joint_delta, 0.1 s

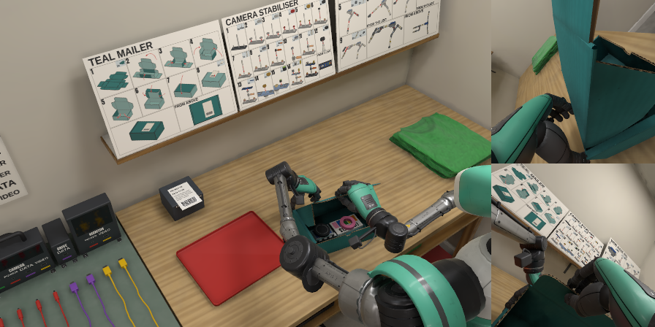R joints 71 19 -95 120 -22 -101 90, 466 55 1076, 77 0 -63, 63 2 77, 0, tips 16 40 124, 23 52 125, 3 52 125, -13 52 121, -27 52 109. L joints 64 16 -49 47 82 -73 -75, 612 87 910, 11 0 -99, -3 100 0, 68, tips 15 -5 124, 21 -89 126, 4 -89 125, -12 -89 122, -27 -90 109. Torso joints 320. Base. Camera -273 661 2019, 69 -29 -66, -40 -92 -2

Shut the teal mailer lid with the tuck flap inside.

R503489434474394482546500t503532483i497485493m501492496r501496498l500498500 L500500500500500500500501t500500500i500500500m500500500r500501499l499499500 B500500500
